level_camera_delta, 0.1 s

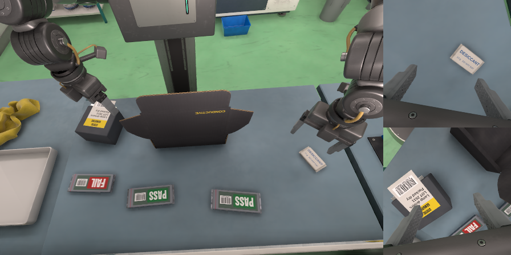R -285 437 322, 9 100 1, 84 -7 -53, 84. L 321 504 226, -1 100 0, 79 1 -62, 96. Base. Camera 614, -5 88 48, 100 5 0

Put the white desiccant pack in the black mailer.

R496519442504540495500 L537519481499537499500 B500500500
